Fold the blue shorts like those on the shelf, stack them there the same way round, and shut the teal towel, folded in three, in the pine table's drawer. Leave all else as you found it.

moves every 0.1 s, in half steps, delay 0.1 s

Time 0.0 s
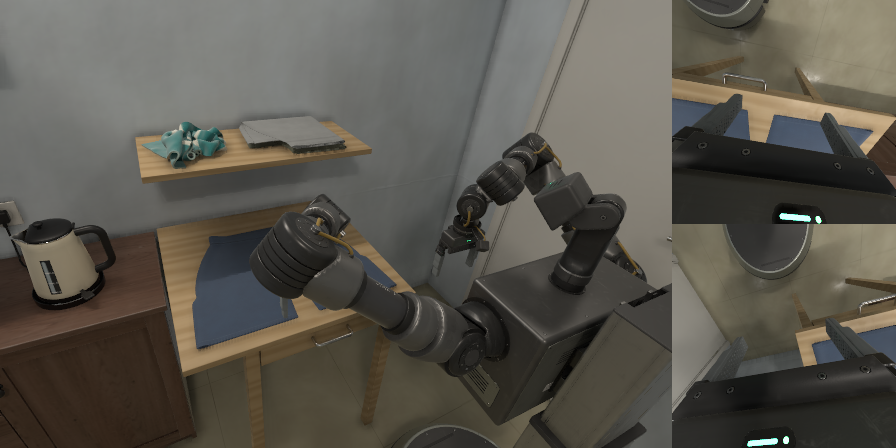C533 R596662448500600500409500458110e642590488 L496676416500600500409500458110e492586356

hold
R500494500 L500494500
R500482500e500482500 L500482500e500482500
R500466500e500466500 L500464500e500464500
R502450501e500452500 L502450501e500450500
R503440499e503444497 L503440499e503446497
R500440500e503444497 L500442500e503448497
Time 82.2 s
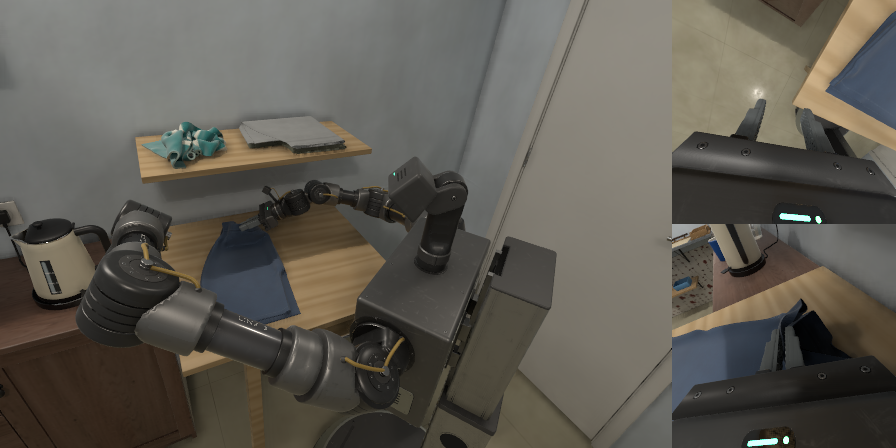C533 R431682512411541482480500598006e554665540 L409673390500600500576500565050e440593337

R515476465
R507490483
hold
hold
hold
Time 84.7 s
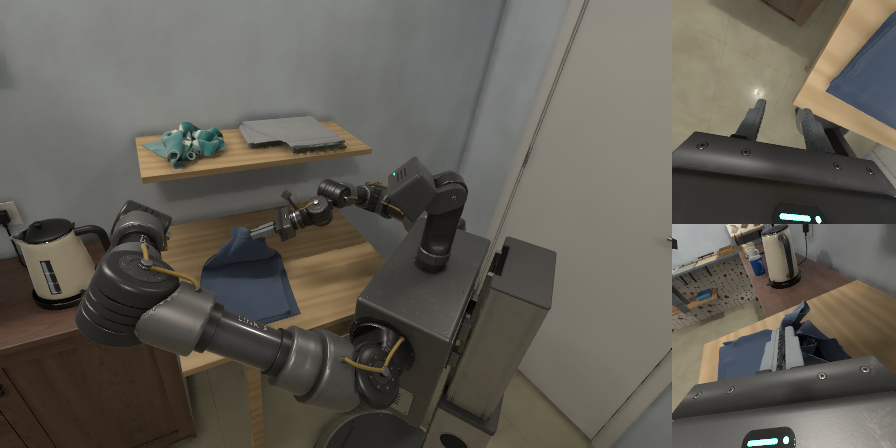C533 R449663476408535481480500598006e547657539 L408674390500600500576500565050e440593337

R504498493
hold
hold
R500500500
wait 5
R502494492
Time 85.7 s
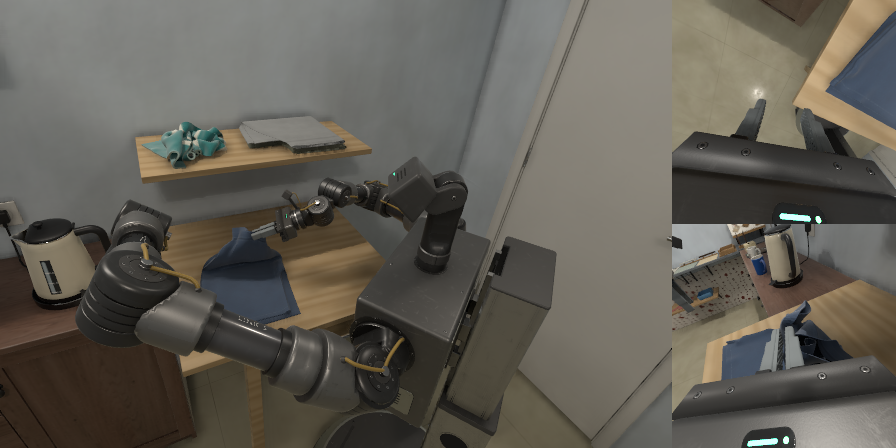C533 R450663475408535481480500598006e546657539 L408673390500600500576500565050e440593337

R507490485499498502500
R510484476499496504500
R513482471498494506500
R515482465498494506500
R516484461498492506500
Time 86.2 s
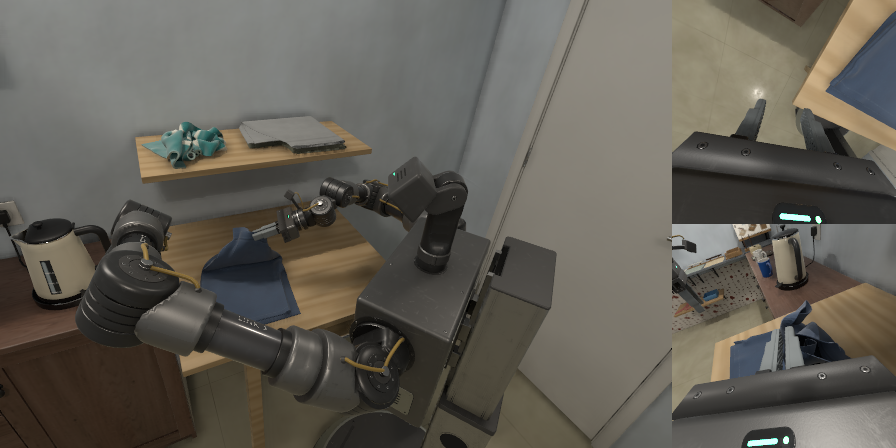C533 R452660469408532478477500597006e545655539 L408673390500600500576500565050e440593337

R517488457500492508500
R518490455498492508500
R520494456498492506495
R520496456498492506500
R520504456499492502500
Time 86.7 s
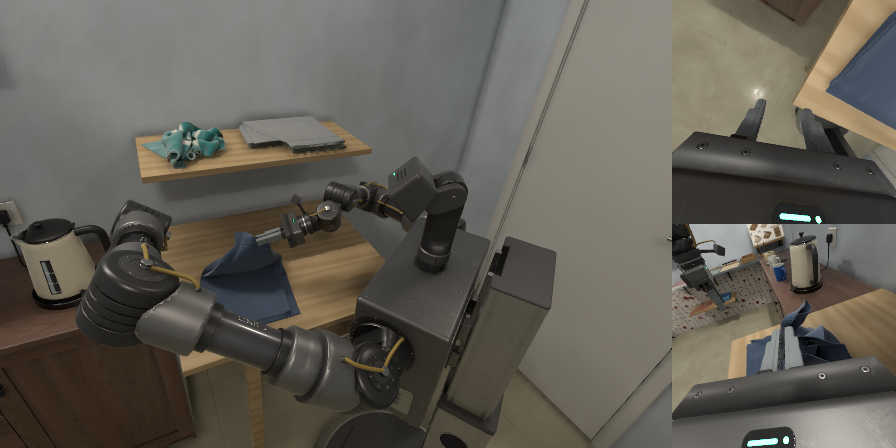C533 R457658459408527472471500596004e542657537 L408673390500600500576500565050e440593337

R521510454501492498500
R521516452502492494500
R521522452502492492500
R521530452502492492500
R521532454504492493500
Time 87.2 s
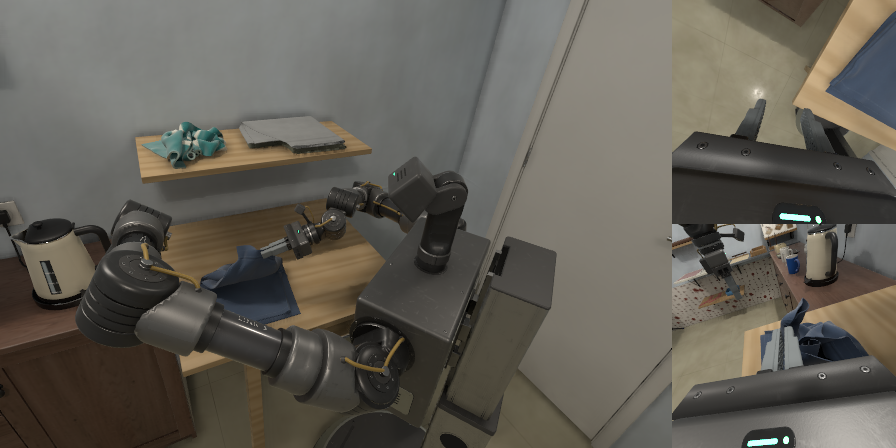C533 R462662449411531466465500594004e536655533 L408673390500600500576500565050e440593337

R521538452504492493500
R521540454502492492500
R520544456502490492500
R519542460502490492500
R518544462503492490500
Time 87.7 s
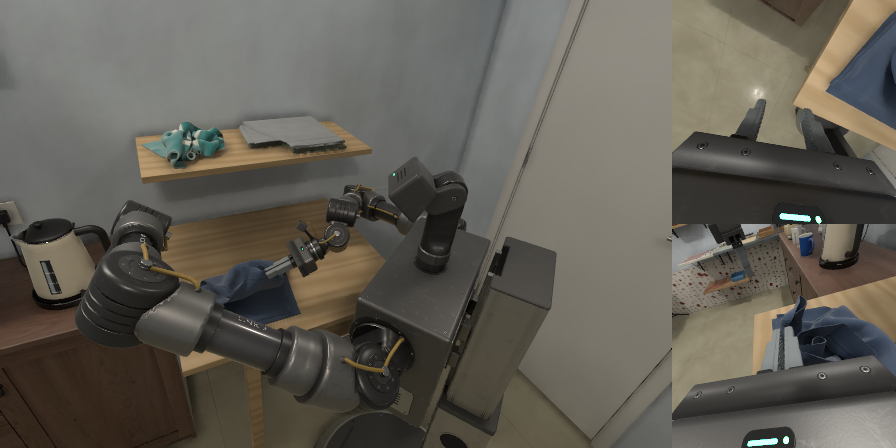C533 R467672438416537461458500591004e529658528 L408673390500600500576500565050e440593337

R515544465506494487500e465480477
R514548467509494484500
R514550469510492482500
R513556471508492480500
R513558473508494480500
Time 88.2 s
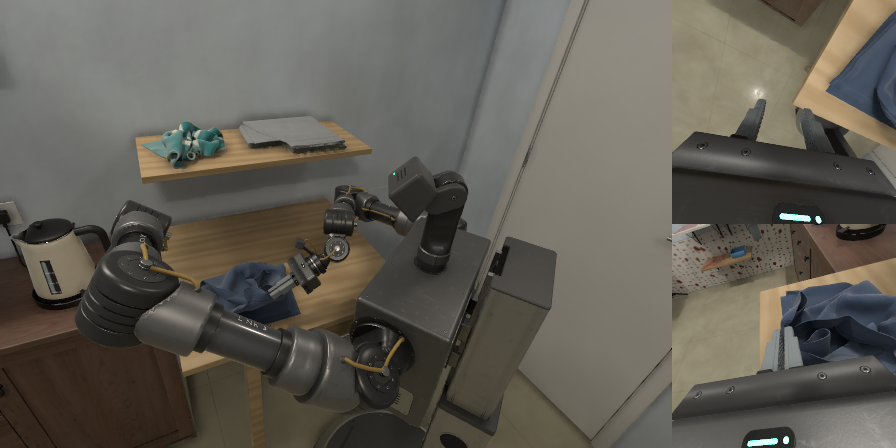C533 R470684430423550460453500588004e522654522 L408674390500600500576500565050e440593337

R512558474508494481500
R512554476507494483500
R509544484506496487500
R507532490505496491500
R504516495
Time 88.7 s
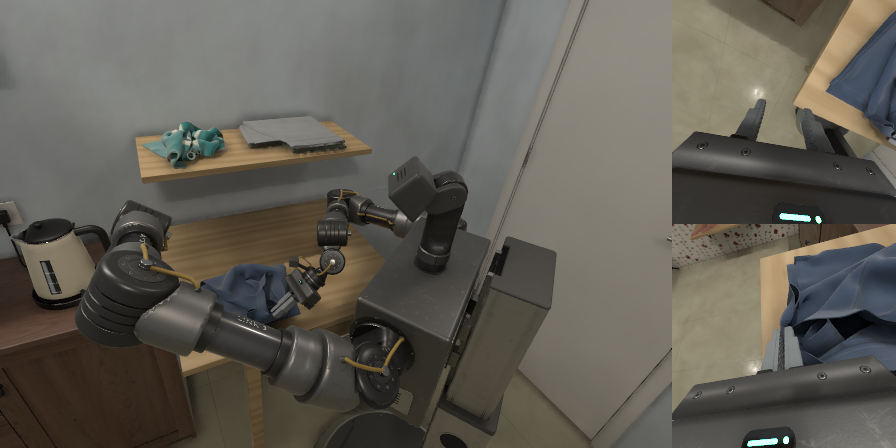C533 R473695426431561460450500586004e517656516 L408673390500600500576500565050e440593337

hold
R501500498
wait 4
L504494514502502501490e507488511
L510486528504504501500e513478519
L518476550503508503500e516474530
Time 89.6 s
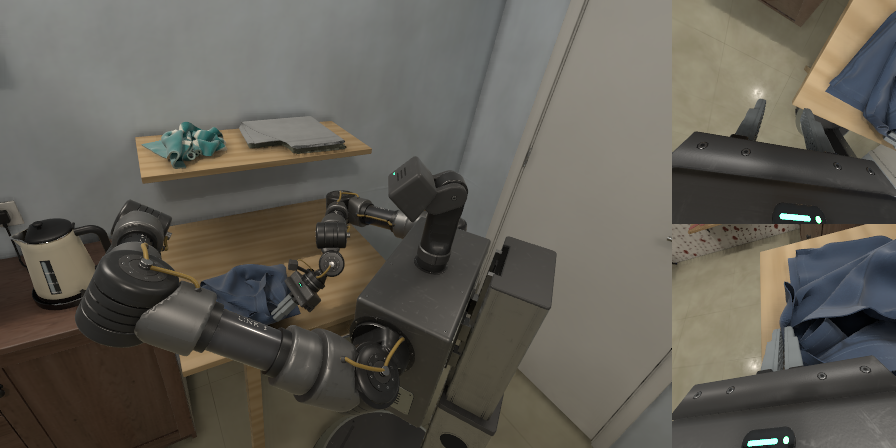C533 R473696425432562460449500586004e516656516 L409673391500600501577499564048e441592339

L524470564505508504500e514478536
L529468574506510506500
L534468580509512505500
L536470578509514505500
L539474577509512505500
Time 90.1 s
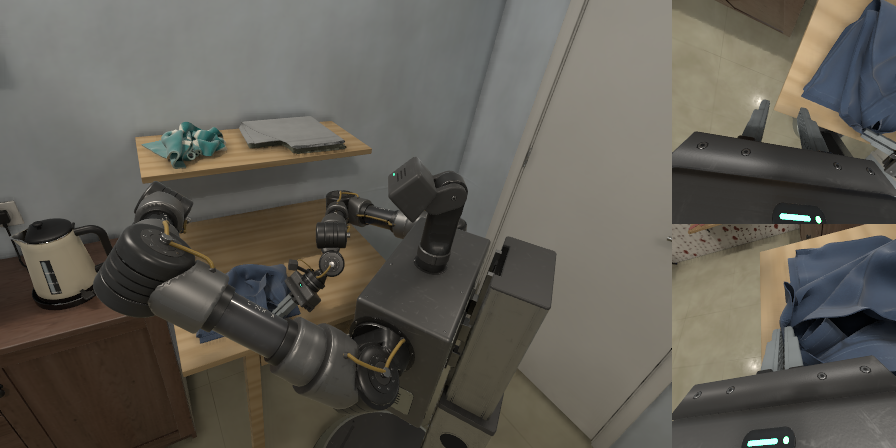C533 R473696425432562460449500586004e516656516 L415666408496600506582500558040e444587348

L539482571508512507500
L541490565507512504500
L542494561503510503500
L545498558500508500500
L546500554498506499500
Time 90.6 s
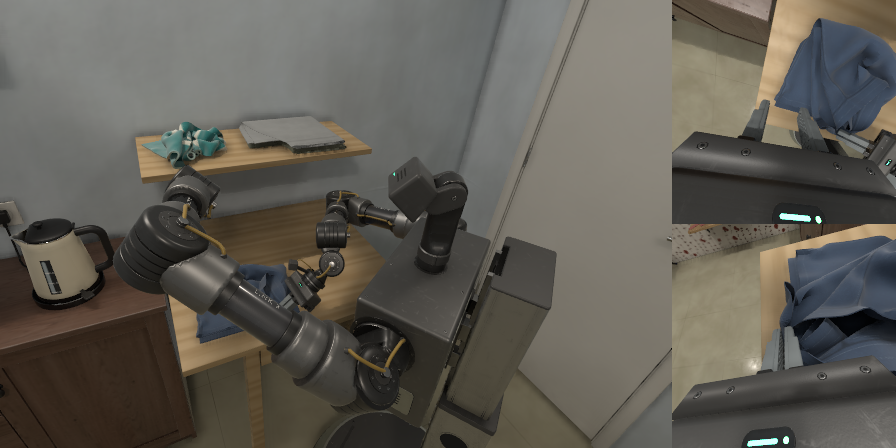C533 R473696425432562460449500586004e516656516 L424663424493599511587500550040e446585358

L547502552499506497500
L547504550497506497500e520494550
L547506546497506497500
L544508541496506499500
L541508536498506499500
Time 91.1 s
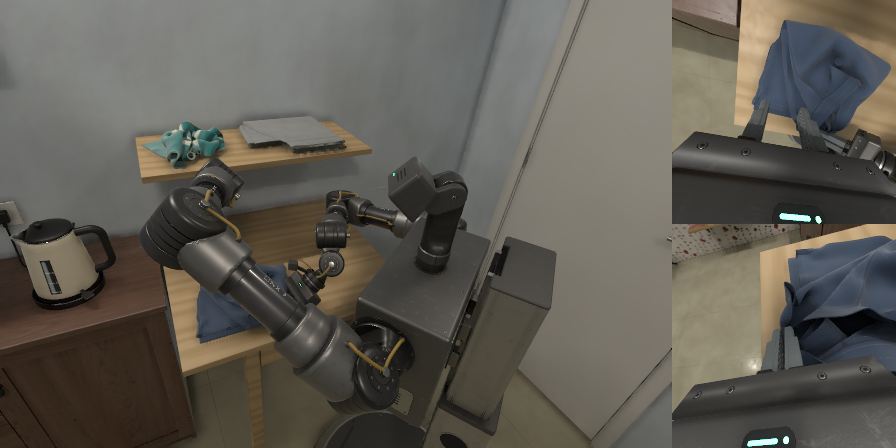C533 R473696425432562460449500586004e516656516 L434664436496600509589500546040e450585370

L533508527
L526506518500504500500
hold
L506502502
hold
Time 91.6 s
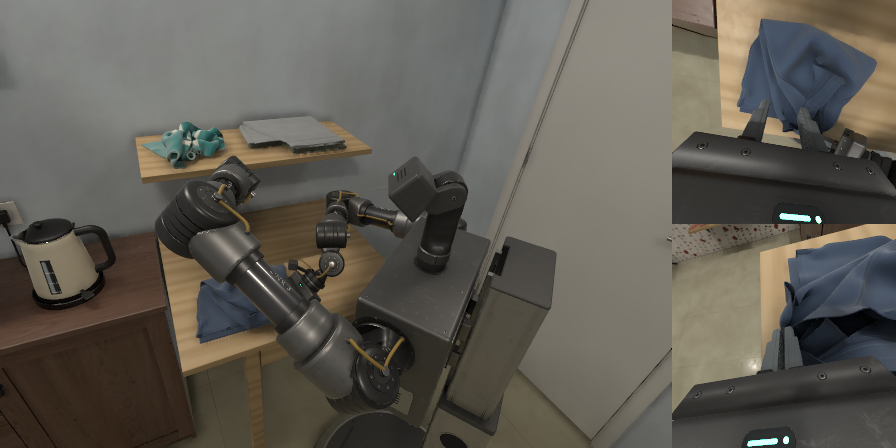C533 R473696425432561460449500586004e516656516 L440665441496600508590500543040e451585374

hold
hold
L508504502497500497500
R500500500500502500500 L517508505495500496500
R500500500500504500500 L526514510491500495500
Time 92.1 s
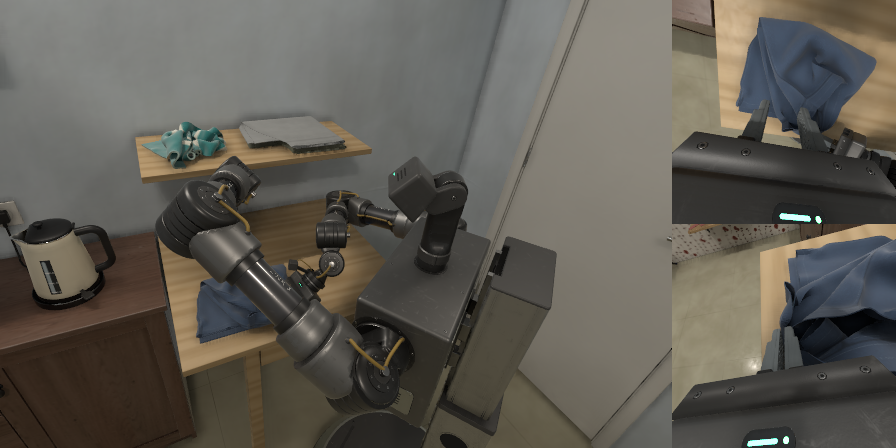C533 R473696425432562460450500586004e516656515 L442666442497600506590500543040e452586376

R500500500500504500500 L534518513487500496500
R501498498499506502500 L540524512485500493500
R501500498497506501500 L542528513483500493500
R502500501497506501500 L541530511483500493500
R500500500500506500500 L539532510481500492500e535510557
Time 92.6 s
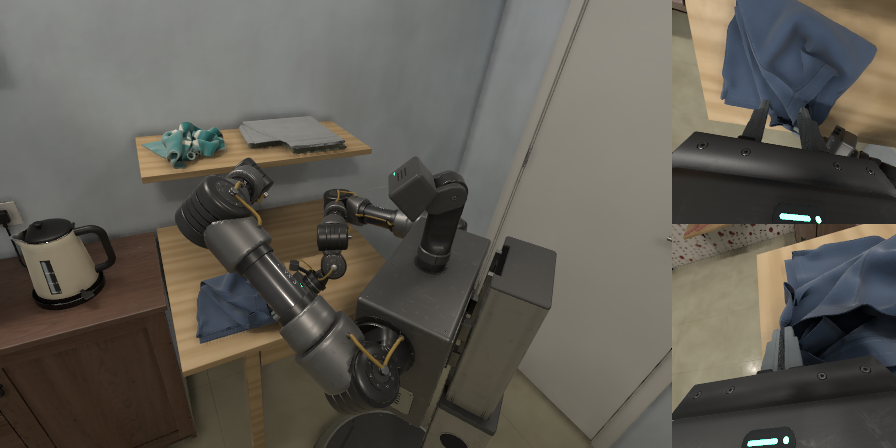C533 R473696425430561463454500589004e514654513 L451672445503600495590500543040e456589387

R500498500499506502500e481468486 L535532509481500492500e536508553
R501498498499506502500e482462484 L529530507483500493500e533512550
R501500498499506502500e483462486 L524532503483500493500e526520546
R501500498499506502500e483464482 L520534502485500493500
R500500500500506500500 L519536500489500495500
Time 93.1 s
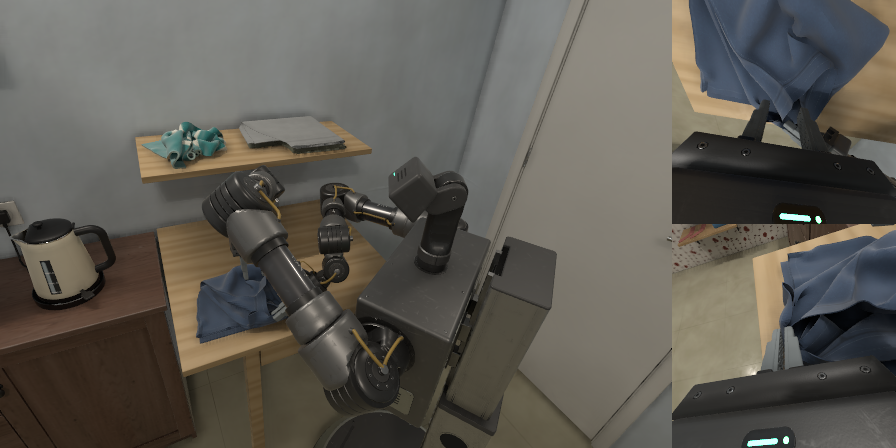C533 R473696425427559467458500591004e510646510 L457680447509598481590500543040e463592399

R502500501500504500500 L517536499492500498500
L516538497494500498500
L513538498496500499500
L511538497497500497500
L508532496
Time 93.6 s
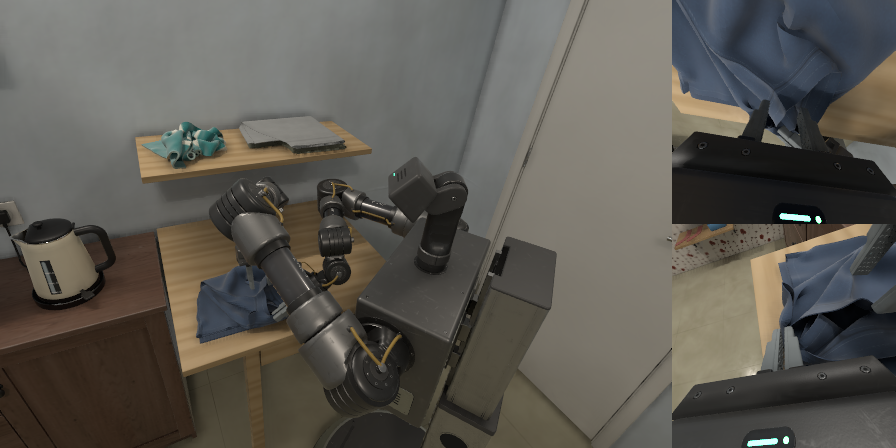C533 R473696426426559468460500592004e509644508 L461689447512596476590500543040e462598403

L506528495498500499500
R500500500498502499500 L504518495498500499500
L503512497
hold
hold
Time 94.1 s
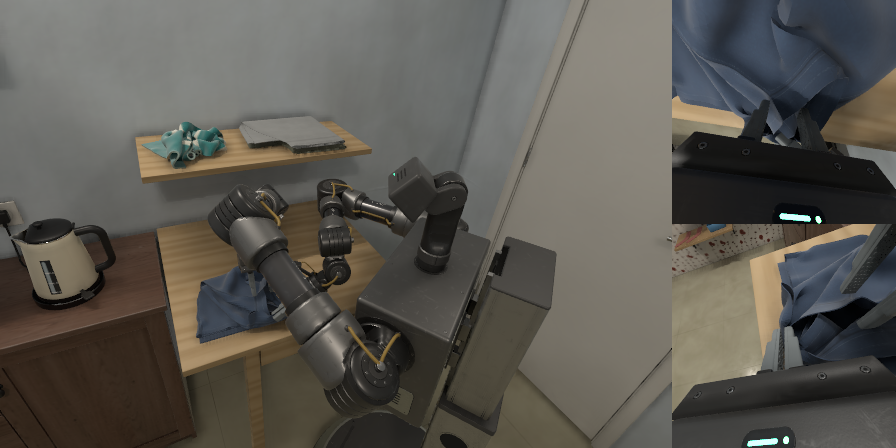C533 R473696426426559468461500592004e509644508 L462693446512596475590499543040e461601404

L500498500
hold
hold
L498502499500500500492
L496504499500500500484
L496506499
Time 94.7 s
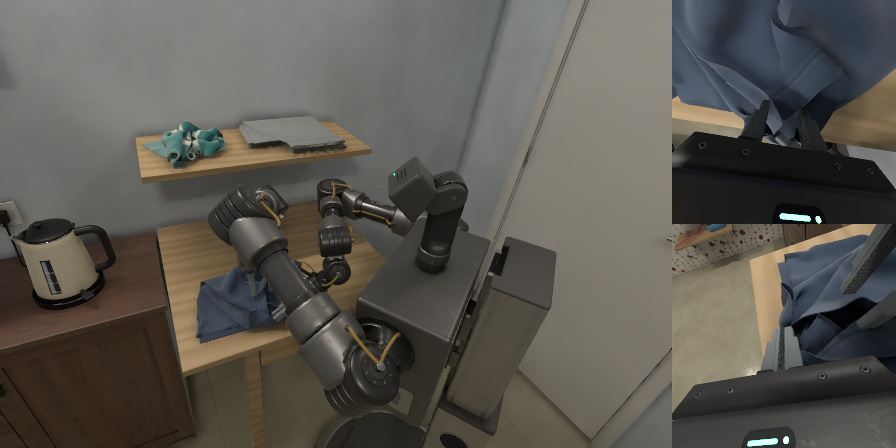C533 R473696426426559468461500592004e509644508 L461693446512596475590499543025e461602404

L496506499
hold
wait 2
L501500498500500500491
hold
hold
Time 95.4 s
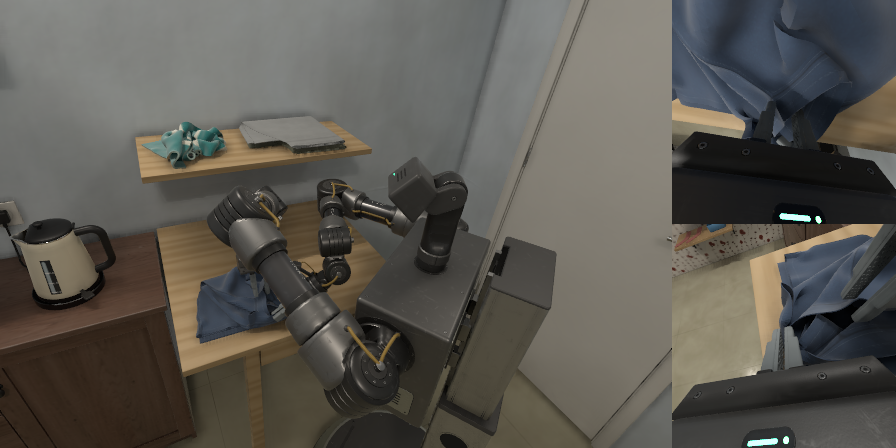C533 R473696426426559468461500592004e509644508 L461694445512596475590499543024e461602404

hold
hold
hold
L500498500500500500494
hold
hold
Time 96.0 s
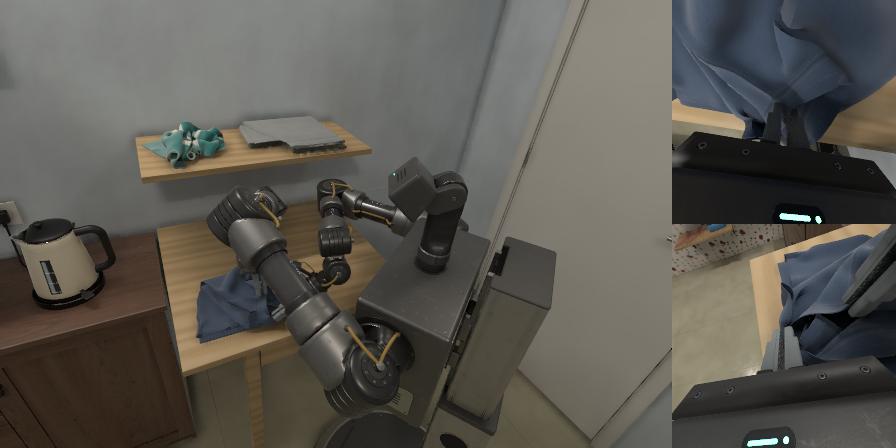C533 R473696426426559468461500592004e509644508 L461694445513596475590499543008e461602404

hold
L500500500500500500495
hold
hold
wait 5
L499496497502500501500
